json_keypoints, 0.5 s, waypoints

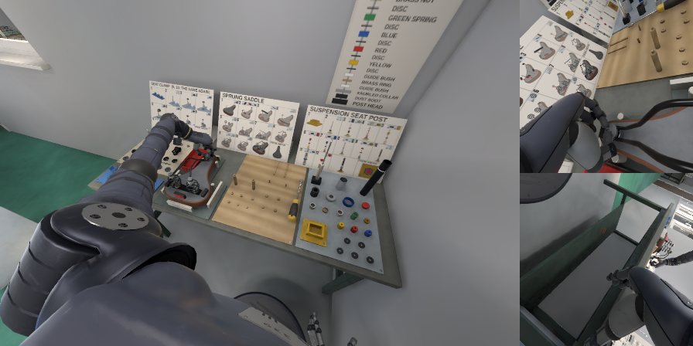R 229 -164 702, 95 -2 -30, -5 98 -22, 96, tips 15 -12 123, 21 106 124, 4 106 125, -13 107 122, -28 104 102. L 522 592 864, 1 0 -100, -75 66 0, 1, tips 18 -34 107, 19 -55 108, 7 -45 63, -10 -43 56, -22 -41 51. Head 32 49. Camera 117 41 1449, 56 35 -75, 52 -85 0
{"right": {"points": [114.8, -161.2, 738.1, 232.0, -220.2, 714.9, 226.6, -107.1, 689.8], "thumb": [15.0, -12.1, 123.1], "index": [21.1, 105.7, 124.2], "middle": [4.0, 106.3, 125.3], "ring": [-12.5, 106.7, 121.6], "little": [-28.1, 104.4, 102.2]}, "left": {"points": [520.6, 591.9, 983.8, 513.5, 599.4, 863.8, 529.6, 585.3, 863.8], "thumb": [18.4, -33.9, 106.6], "index": [19.4, -55.5, 107.9], "middle": [6.6, -45.2, 62.6], "ring": [-9.8, -43.4, 55.6], "little": [-22.0, -41.4, 50.8]}, "head": [0.551, 0.849]}

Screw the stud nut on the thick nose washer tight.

{"right": {"points": [114.6, -161.2, 738.1, 231.8, -220.2, 715.0, 226.4, -107.1, 689.8], "thumb": [14.9, -12.0, 123.1], "ring": [-12.6, 106.7, 121.6]}, "left": {"points": [518.8, 593.6, 984.5, 507.2, 591.7, 864.5, 531.7, 595.2, 864.6], "thumb": [18.3, -32.6, 106.4], "index": [18.4, -60.9, 108.1], "middle": [6.6, -43.7, 68.6], "ring": [-9.8, -41.4, 59.6], "little": [-22.0, -40.4, 54.3]}}
